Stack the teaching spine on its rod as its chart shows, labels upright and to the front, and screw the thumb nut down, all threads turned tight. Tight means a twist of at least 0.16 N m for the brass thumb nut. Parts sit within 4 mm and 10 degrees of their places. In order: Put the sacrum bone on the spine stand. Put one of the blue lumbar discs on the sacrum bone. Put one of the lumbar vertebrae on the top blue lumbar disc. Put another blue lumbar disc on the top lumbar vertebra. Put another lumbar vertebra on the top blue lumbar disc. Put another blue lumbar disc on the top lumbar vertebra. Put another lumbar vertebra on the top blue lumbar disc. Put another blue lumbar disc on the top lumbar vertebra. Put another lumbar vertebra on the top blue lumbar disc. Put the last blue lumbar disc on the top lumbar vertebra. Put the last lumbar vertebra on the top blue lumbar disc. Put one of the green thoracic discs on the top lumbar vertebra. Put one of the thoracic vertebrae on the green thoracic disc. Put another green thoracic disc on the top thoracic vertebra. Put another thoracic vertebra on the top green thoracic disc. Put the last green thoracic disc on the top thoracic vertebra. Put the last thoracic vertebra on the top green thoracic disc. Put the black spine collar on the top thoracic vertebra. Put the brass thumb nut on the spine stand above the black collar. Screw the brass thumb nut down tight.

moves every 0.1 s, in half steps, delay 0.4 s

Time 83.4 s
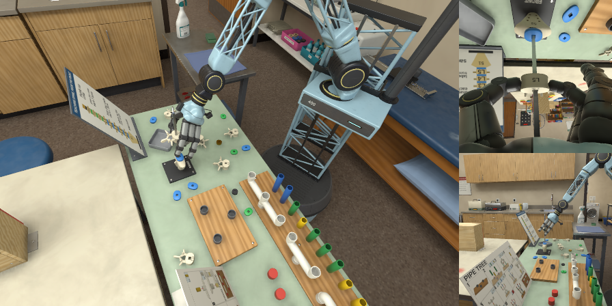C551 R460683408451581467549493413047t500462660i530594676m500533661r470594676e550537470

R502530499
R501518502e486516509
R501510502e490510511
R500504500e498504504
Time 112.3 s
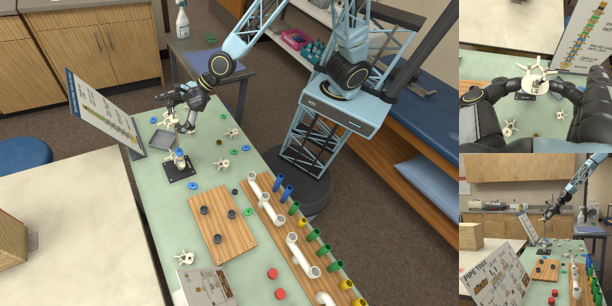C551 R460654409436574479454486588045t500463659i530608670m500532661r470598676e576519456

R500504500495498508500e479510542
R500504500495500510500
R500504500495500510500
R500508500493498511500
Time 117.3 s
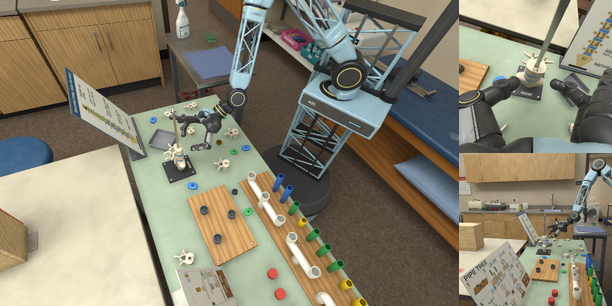C551 R474688416435567464438480576053t500460663i530625657m500537664r470624657e547540487

R547504522543448478500t500503498
R544508522540444477500t500500502m500497499
R546512520535442477500t500499502m500499500
R543512520532440480500t500499501
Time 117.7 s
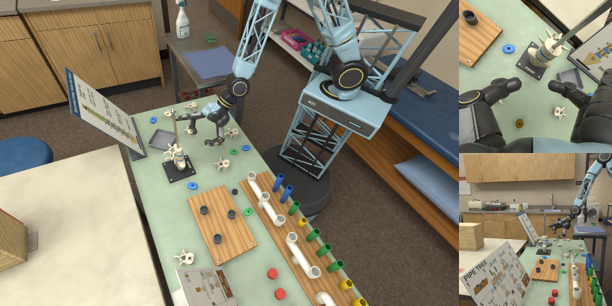C551 R488689422458586472413470539047t500463658i530625657m500533660r470624657e559528476

R543514520528438480500t500502498i500499501m500497499r500498502
R542516518521436482500i500500499m500501500r500501500
R543518520517434482500t500502499
R544518522513432487500
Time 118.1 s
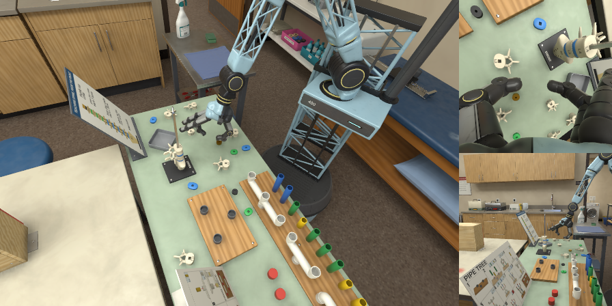C551 R498691427482597481402480491045t500463659i530625657m500532660r470624657e562526471

R548520519509430492500i500505496
R548520519505432497500i500505496
R548522519501434502500
R552526522499434506500i500502498
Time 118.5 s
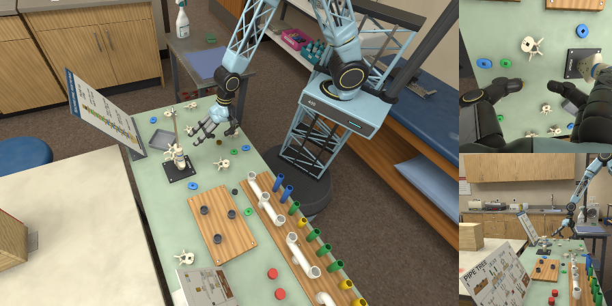C551 R507695431498599488415492449044t500465658i530621661m500532660r470625657e559529477

R552526522497432507500
R552528522497432507500
R553530523499434506500
R554534522499440506500
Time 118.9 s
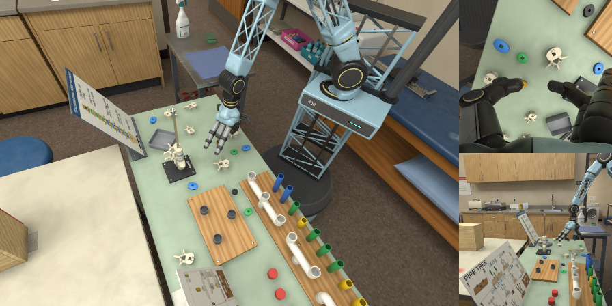C551 R520700436503599490458492410044t500465658i530625657m500532660r470625657e557531483

R554534522499444506500e488512503
R551534520499452506500e487510491
R544534517500462504500
R535534514499474503500
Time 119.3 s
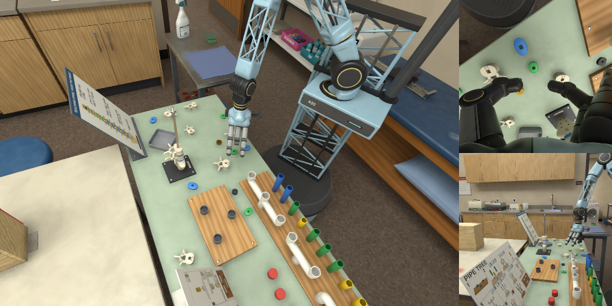C551 R530706440503599490500490400044t500465658i530625657m500532660r470625657e555533487

R525532510500486500500
R514520508
R504508502
hold
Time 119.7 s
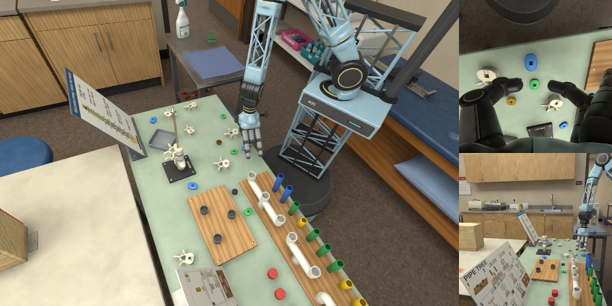C551 R539714444503599490530490405044t500465658i530625657m500532660r470625657e552535482

hold
hold
hold
R501516502
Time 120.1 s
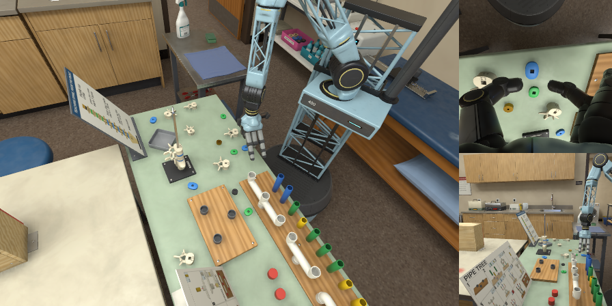C551 R541717445504599490532490406044t500465658i530625657m500532660r470625657e550536479

R502534503500502500500
R503544501
R503544501501502502500
R501536502
R500526500
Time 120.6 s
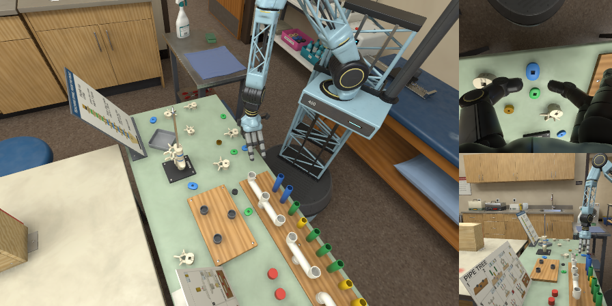C551 R541722445504599490531489406044t500465658i530625657m500532660r470625657e548539474

R499516503500500500500
R500512500
R499508498
R499506498
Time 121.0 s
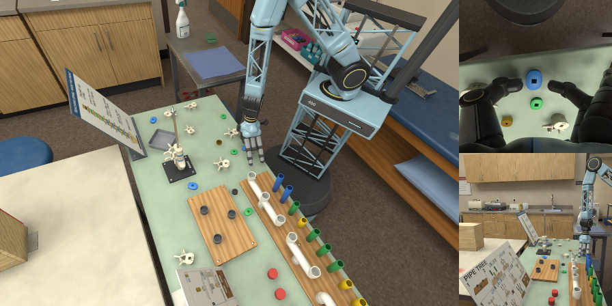C551 R541729446503599490531490405044t500465658i530625657m500532660r470625657e543544460

R500504500
hold
hold
hold
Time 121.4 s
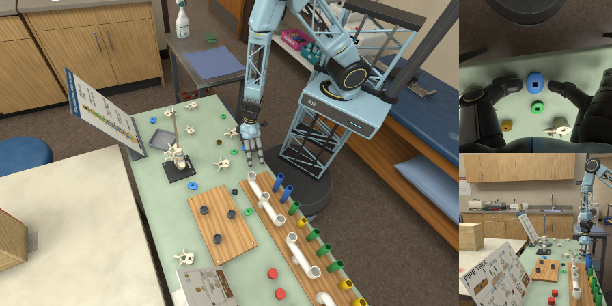C551 R541730446503599490531490405043t500466657i530625657m500532660r470625657e542546458

R501500497t500502501m500498500
Rt500506501m500495500
R500502500
R500504500m500495500
Rt500503500m500495500
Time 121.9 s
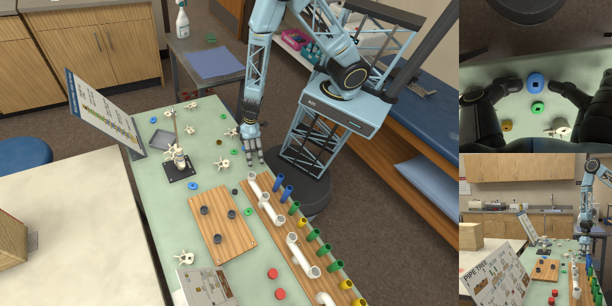C551 R541730446503600491531490405043t500466657i530625657m500532660r470625657e542546457

Rm500495500
Rt500502500m500495500
Rt500503500m500500501
Rt500499500i500499501m500498499r500499501
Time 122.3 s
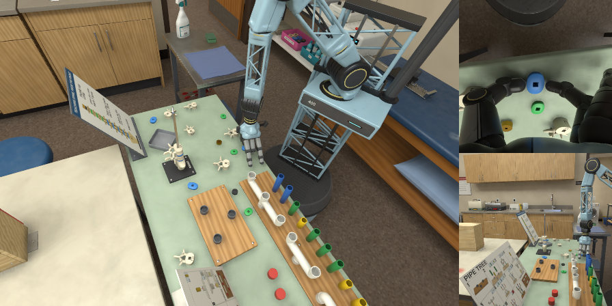C551 R541730446503600491531490405032t500471657i530625657m500527660r470625657e542546457

Rt500501500i500494505m500496498r500495505
Ri500493506m500495498r500493506
Rt500502500i500493506m500495498r500492507
Ri500492506r500492506
Ri500492506m500496499r500495504
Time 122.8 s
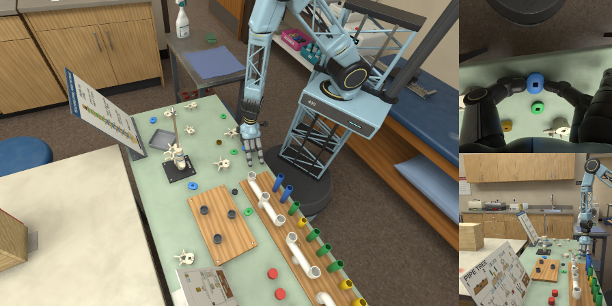C551 R541730446503599490531490405028t500472657i530623658m500524660r470624657e542546457

Ri500492506r500496503
R500500500i500492505r500496503
R500494500r500498501
R500488500t500503499i500497502m500496499
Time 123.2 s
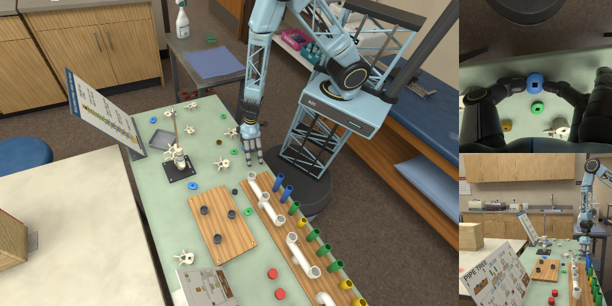C551 R541730446503599490531490405027t500472657i530613667m500523659r470613666e542546457

R500478500i500496502
R499470498i500496502m500495499r500497502
R490456492501500502500t500503499i500497501r500495503
R479442482500500504500i500497501
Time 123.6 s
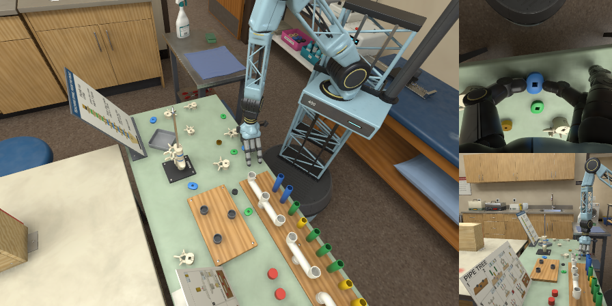C551 R541728446503599490531490405026t500472657i530607671m500522660r470610668e543545459

R468428473503502508500
R456418464504502510500t500504499i500498501r500497502
R448408455505502511500
R438400451504504514500
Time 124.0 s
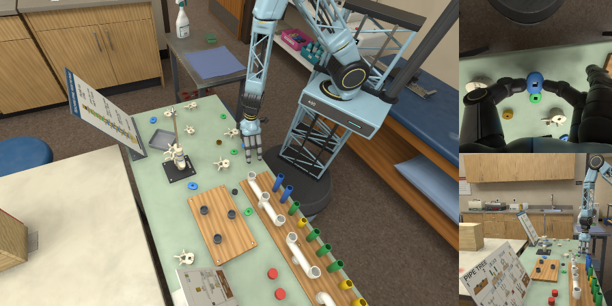C551 R539720444501600491531491405026t500473657i530602673m500522660r470606671e549537469

R435396446503504512500
R432396446503504508500
R429400452502508499500
R431406454499512491500
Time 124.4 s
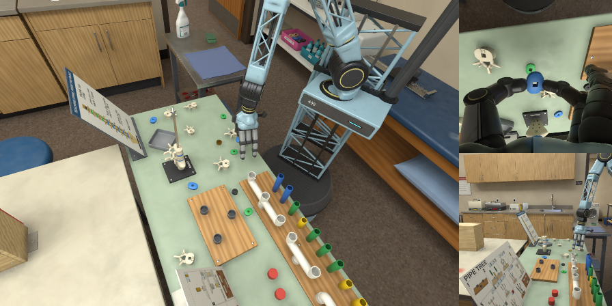C551 R528700435492600495529497404026t500473658i530600673m500523661r470604673e563526475

R433412457492518484500
R435416461486528478500
R435416461489542483500
R434416459496552493500
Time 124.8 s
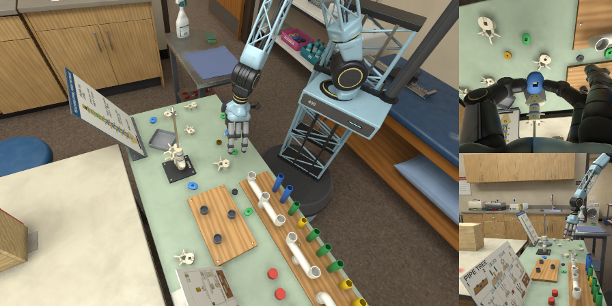C551 R511675423492600496522498402026t500473658i530600673m500523661r470603673e570521481

R435416458501560497500e509492466
R436418463502564499500e508494464
R434420466500564500500
R434418466499562503500
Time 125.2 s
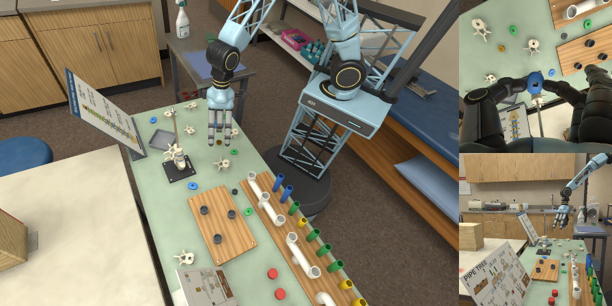C551 R498657414499600492488492401026t500473658i530600673m500523661r470603673e569522483

R434420471499560503500
R433422476498558501500t500503499m500494496r500501499
R433430484498552501500
R437438490499542503500
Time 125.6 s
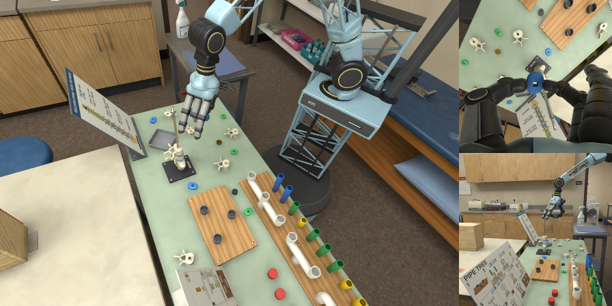C551 R485641408496600493448492415026t500473658i530600673m500523661r470603673e570521475

R442450501499532503500m500494497r500498501
R448462514499526503500
R459480526498518501500e484510505
R473494529498512501500e489506512
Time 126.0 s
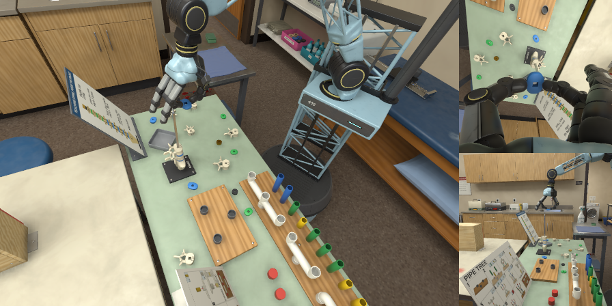C551 R471625404492600495420491441026t500473658i530600673m500523660r470604672e568522468

R486500519e495502508
R497500507501502502500e501500502
hold
hold
